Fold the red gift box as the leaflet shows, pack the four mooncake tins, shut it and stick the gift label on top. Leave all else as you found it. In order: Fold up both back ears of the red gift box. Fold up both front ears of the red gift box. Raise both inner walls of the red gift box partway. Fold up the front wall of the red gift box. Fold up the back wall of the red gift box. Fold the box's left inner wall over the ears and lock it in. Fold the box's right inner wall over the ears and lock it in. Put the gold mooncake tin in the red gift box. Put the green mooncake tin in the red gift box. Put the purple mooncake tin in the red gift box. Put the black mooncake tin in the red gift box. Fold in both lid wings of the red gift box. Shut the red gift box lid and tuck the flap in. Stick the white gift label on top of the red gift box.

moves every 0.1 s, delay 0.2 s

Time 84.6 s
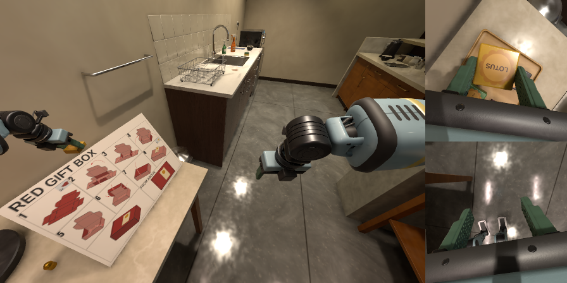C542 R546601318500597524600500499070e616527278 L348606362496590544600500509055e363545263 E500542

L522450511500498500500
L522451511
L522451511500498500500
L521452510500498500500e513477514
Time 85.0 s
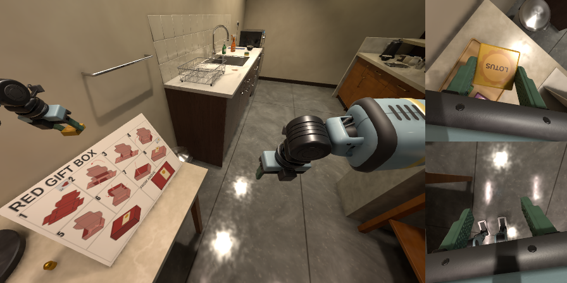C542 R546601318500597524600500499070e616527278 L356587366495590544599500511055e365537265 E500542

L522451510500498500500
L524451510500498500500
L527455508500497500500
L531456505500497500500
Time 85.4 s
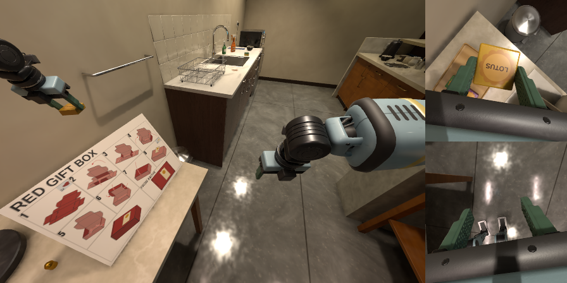C542 R546601318500597525600500499070e616527278 L367564371494590543599500515055e371528271 E500542

L535459502500497500500e518476509
L541466497500496500500
L545475492500496500500
L549486487500496500500
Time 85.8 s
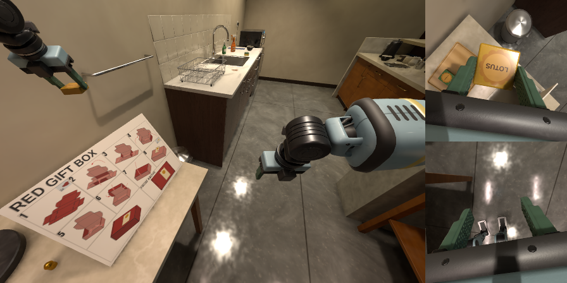C542 R546601318500597524600500499070e616527278 L381546373492590543598500519055e378519275 E500542

L550495483499495500500e504489497
L551500481499495500500e505489498
L547500482500496500500e507490501
L530501489500497499500e505494501
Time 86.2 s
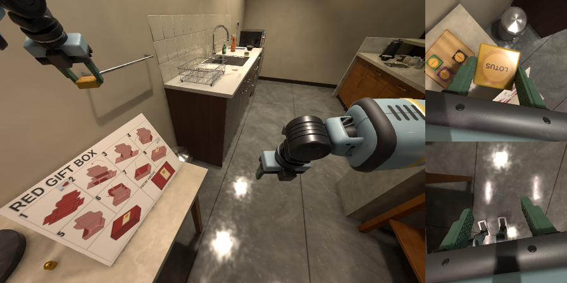C542 R546601318500597524600500499070e616527278 L399540368489590543597500525055e381513275 E500542

hold
hold
L499501500
hold
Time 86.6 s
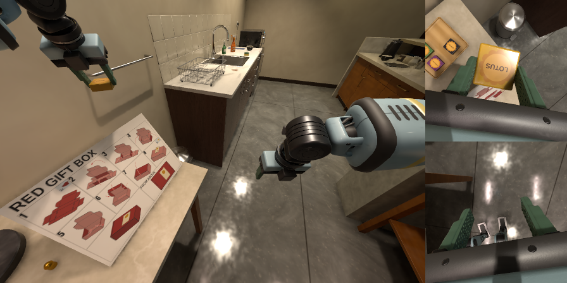C542 R546601318500597525600500499070e615527278 L412540363487590542595500530055e383510275 E500542

B496500506
B488501515
B479502527
B471503537
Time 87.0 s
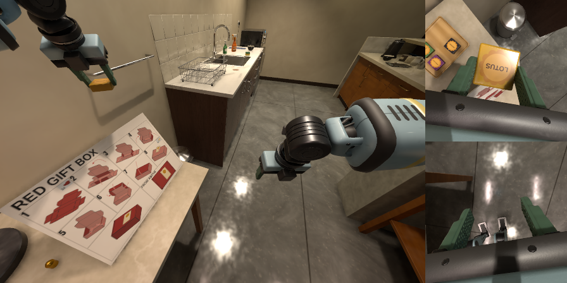C542 R546601318500597524600500499070e616527277 L412541363487590542595500530055e383510275 E500542

B463503547
B457503556
B451502564
B446502570
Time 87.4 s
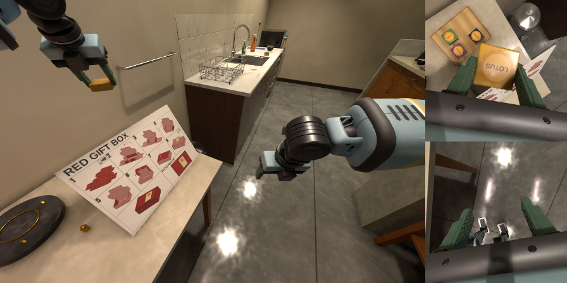C542 R546601318500597524600500499070e617527277 L412541363487590542595500530055e385510279 E500542

B443502574
B440503578
B439503580
B439502580
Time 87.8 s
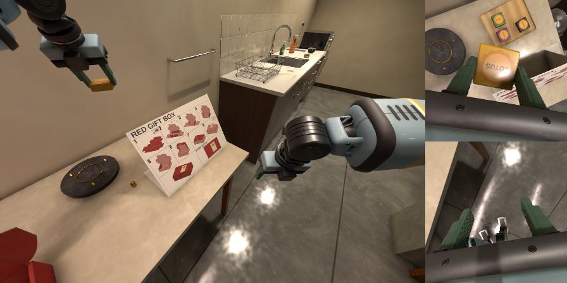C542 R546601318500597524600500499070e618527278 L412541363487590542595499530055e386510281 E500542

B439502579
B441502576
B445502572
B451502565
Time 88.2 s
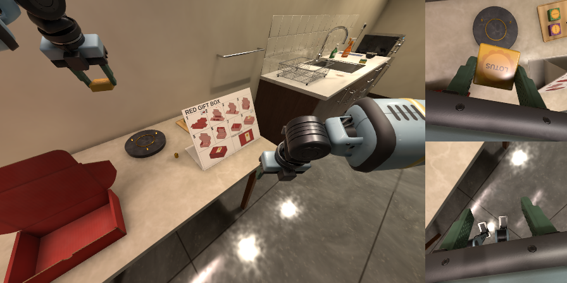C542 R546601318500597524600500499070e618527278 L412541363488590542596499530055e385510281 E500542

B456503558
B462503550
B469502540
B477502530
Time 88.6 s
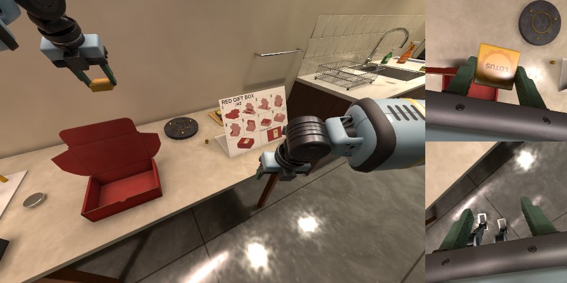C542 R546601318500597524600500499070e617527278 L412540363488590542596499530055e384510279 E500542

B485501519
B494501508
hold
hold
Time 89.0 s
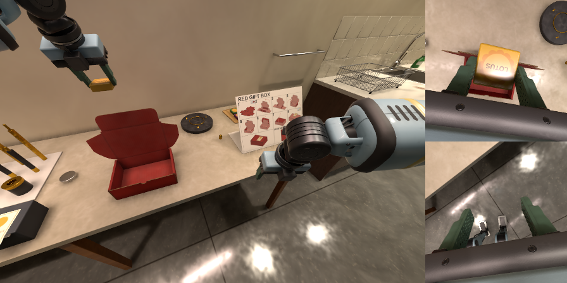C542 R546601318500597525600500499070e616527279 L412540363488590542596499530055e383510276 E500542

hold
hold
hold
hold
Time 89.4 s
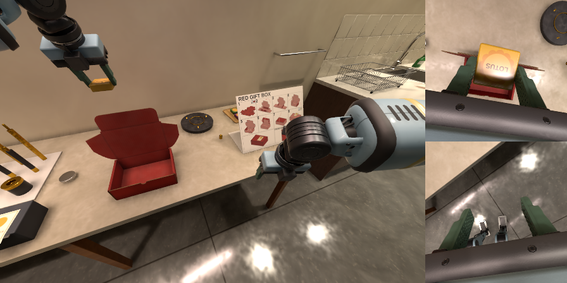C542 R546601318500597524600500499070e616527278 L412541363487590542595500530055e383510274 E500542

hold
L495511487
L491524474
L491538477500501500500
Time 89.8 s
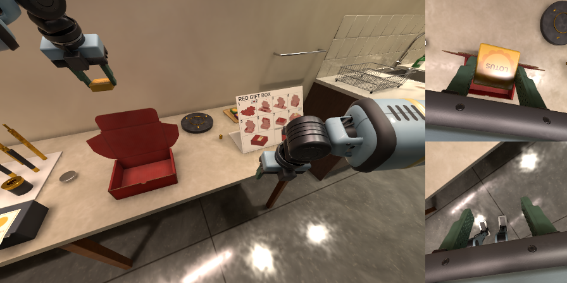C542 R546601318500597524600500499070e616527278 L412541362487590542595500530055e383510275 E500542

L495548488e484519493
L499554496499500500500e489518497
L500553498e493518501
L500553498e494519502
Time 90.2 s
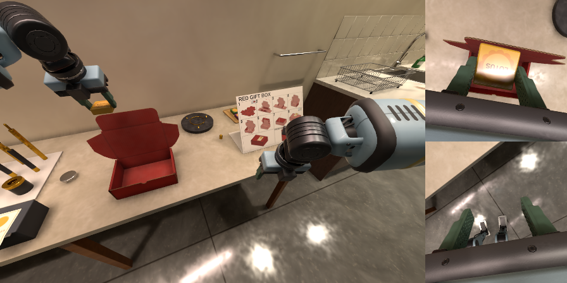C542 R546601318500597524600500499070e616527278 L409559355487590542596500529055e374517269 E500542

L499554498e495520503
L499552499e496518503
L500554498e498519504
L500553498e500519506
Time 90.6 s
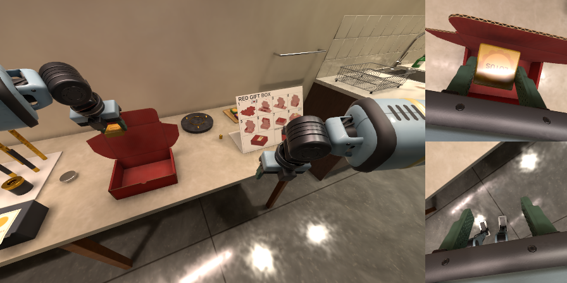C542 R546601318500597525600500499070e616527278 L409581354487590542596500529055e371525270 E500542

L500553498e501520507
L500551499500500499500e502519507
L500552499e504521509
L500549499e505519509
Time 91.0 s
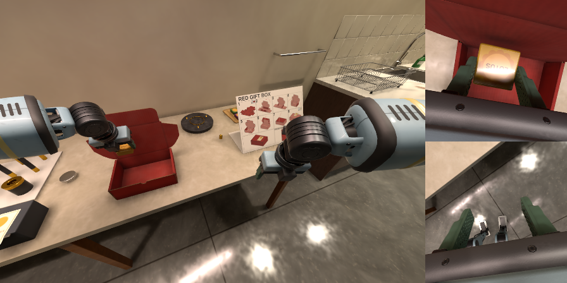C542 R546601318500597525600500499070e616527278 L409601354487590542596500529055e370533272 E500542

L500547499e506519509
L500544500e507519509
L500540500e507518508
L500532499e506515507
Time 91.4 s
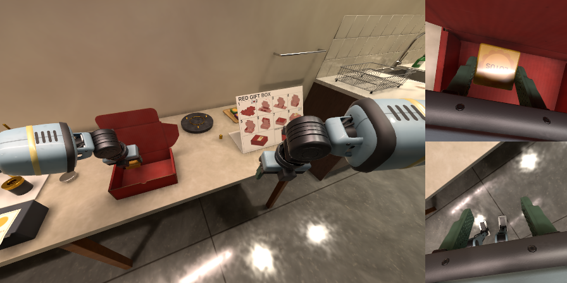C542 R546601318500597525600500499070e616528278 L409626354487590542596500529055e373542276 E500542

L500522499
L501511499
hold
L500501500
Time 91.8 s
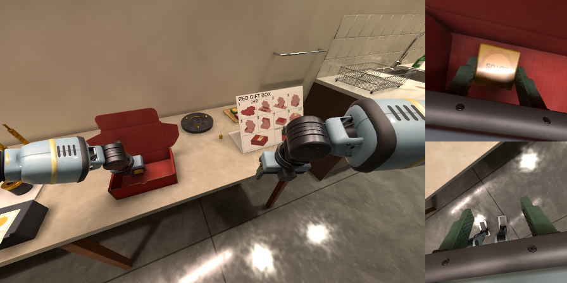C542 R546601318500597524600500499070e616527278 L409638353487590542596500529055e375548279 E500542

hold
L500502500500500500515
hold
hold
hold
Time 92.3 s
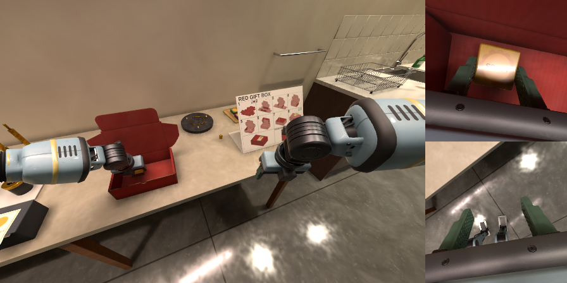C542 R546601318500597524600500499070e616527278 L409638354487590542596500529056e375548279 E500542

hold
hold
L499477500
L499456500
L501446501e492474490
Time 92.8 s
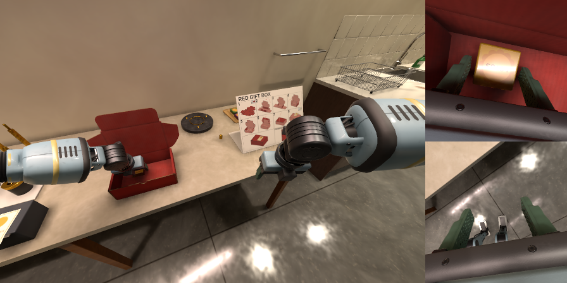C542 R546601318500597524600500499070e616527278 L409638353487590542596500529070e375549279 E500542

L502448500e495475492
L506448501e497478494
L509450500e499478495
L513450500
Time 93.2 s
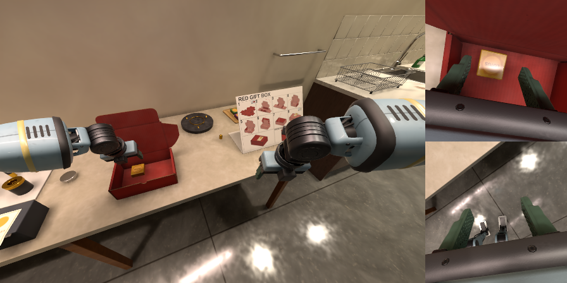C542 R546601318500597525600500499070e615527278 L409615354487590542596500529070e372539275 E500542

L516448501
L518453500
L518451501
L517451501e511476503
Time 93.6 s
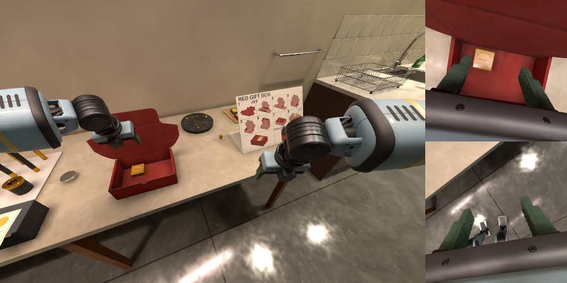C542 R546601318500597524600500499070e615527278 L415594354487590542596500529070e372531274 E500542

L517451500
L517451500500500501500
L517451500
L517451501e515478503
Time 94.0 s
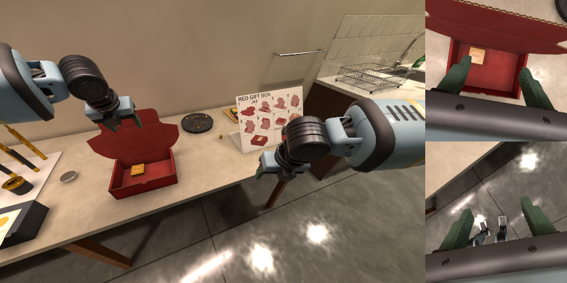C542 R546601318500597524600500499070e615527278 L423573354488590542596500529070e376521275 E500542

L517451501e517477503
L517451501e519477503
L516454500e519477502
L510472500e512486501
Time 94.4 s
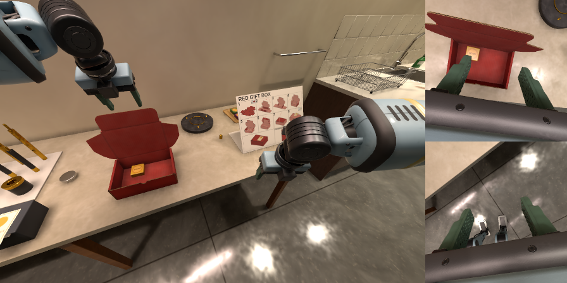C542 R546601318500597524600500499070e616527278 L430551353487590542596500529070e383512276 E500542

Le504496501
hold
hold
L500500500
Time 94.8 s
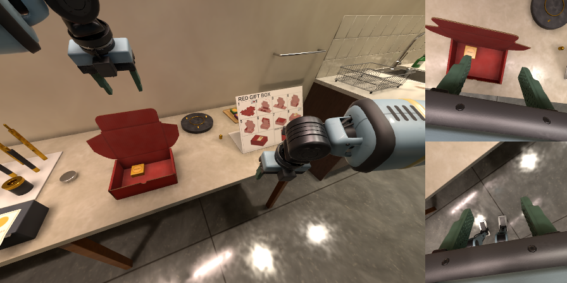C542 R546601318500597524600500499070e615528278 L434541353487590542596500529070e388506277 E500542

hold
hold
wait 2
L501500500 B502500497
B508499490
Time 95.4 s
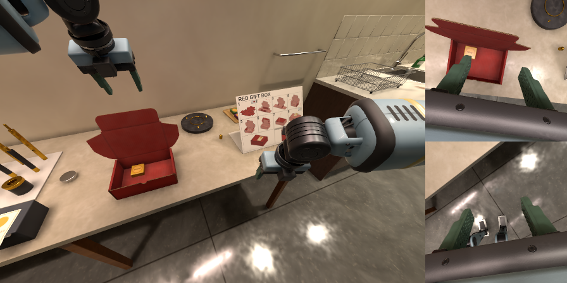C542 R546601318500597524600500499070e616527278 L434541353487590542596500529070e388506277 E500542

B516498479
B525497468
B534495458
B542494448
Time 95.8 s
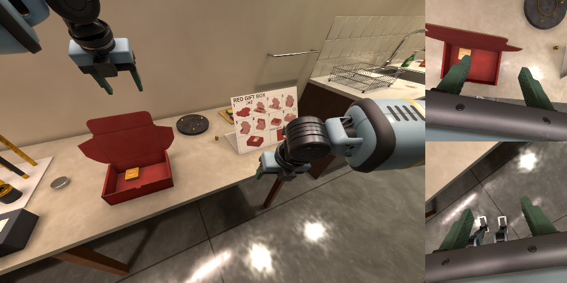C542 R546601318500597525600500499070e616528279 L434541354487590542596500529070e388506278 E500542

B547492440
B552491433
B556490427
B560490423
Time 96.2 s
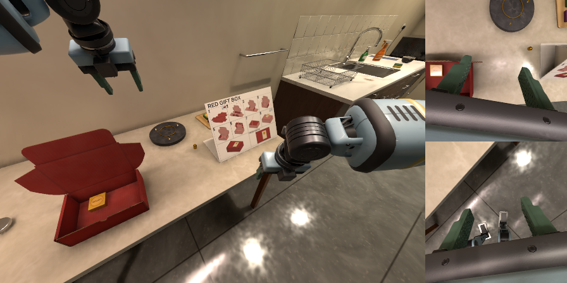C542 R547601318500597525600500499070e614527278 L434541353487590542596500529070e386506271 E500542

B562489421
B562489420
L501500500 B562489420
B560489423
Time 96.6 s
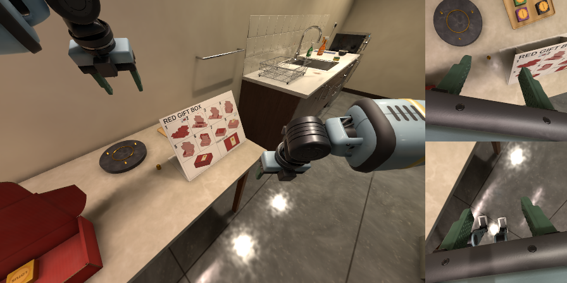C542 R547601318500597525600500499070e613527278 L434541353487590542596500529070e386506270 E500542

B557490427
B552491433
B547492439
B541493447
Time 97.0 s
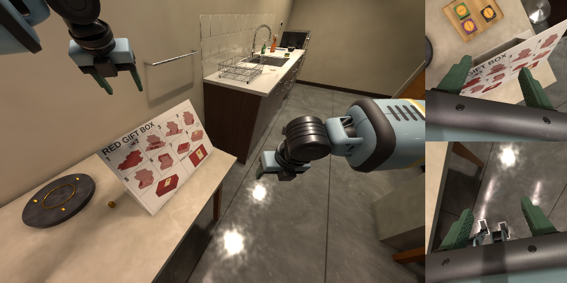C542 R546601318500597524600500499070e613527278 L434542353487590542596500529070e386506271 E500542

B534495456
B526497467
B517498477
B509499488
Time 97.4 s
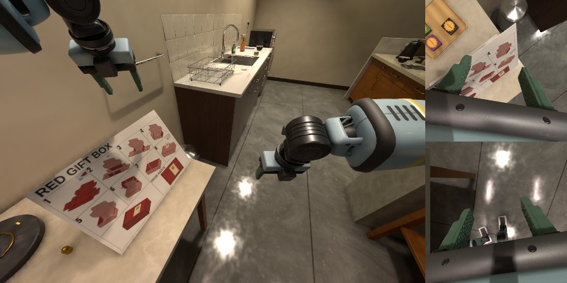C542 R546601318500597524600500499070e614527277 L434542353487590542596500529070e387506273 E500542

hold
hold
hold
hold
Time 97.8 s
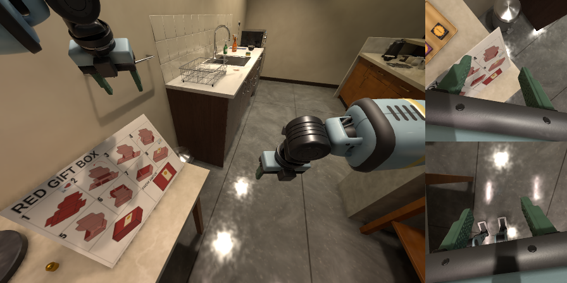C542 R546601318500597524600500499070e615527278 L434541353487590542596500529070e388506277 E500542

hold
hold
hold
L497502499500499500500
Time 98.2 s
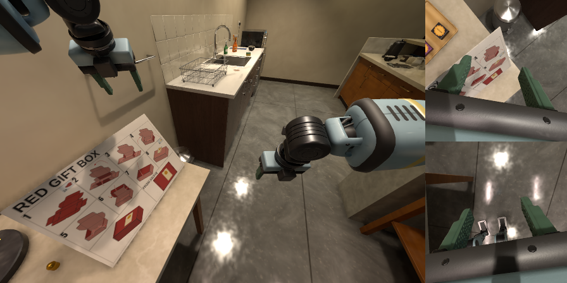C542 R546601318500597524600500499070e615527278 L434541353487590542596500529070e388506277 E500542

L482516497499494499500
L465531495498489498500
L455539493497486497500
L454539493498486498500e475519486
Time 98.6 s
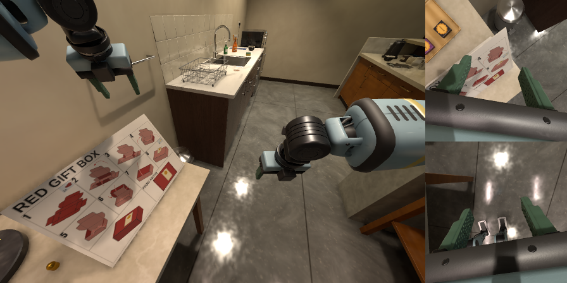C542 R546601318500597524600500499070e615527278 L429546353485590540594500535070e386508276 E500542

L456538492498486498500e478517486
L457537492498486498500e480518487
L457538493497486498500
L456539493497486498500
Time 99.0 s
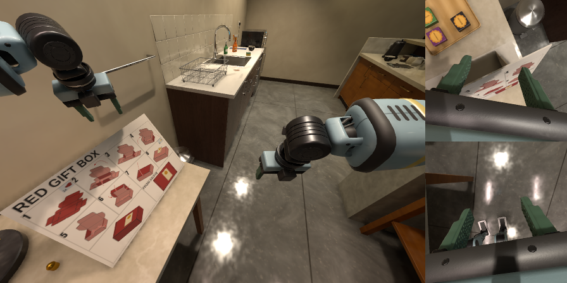C542 R546601318500597524600500499070e616527278 L412560350481592535586498551070e375516271 E500542

L456538493498486498500
L456538493498486498500
L457538493498486498500e489515489
L457538493498486497500
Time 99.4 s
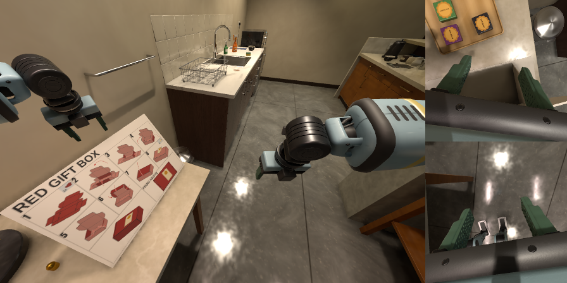C542 R546601318500597524600500499070e616527278 L393577347478594527573498568070e368525265 E500542

L457538493498485498500
L456539492497485498500
L457538493498486498500
L457538493498486498500
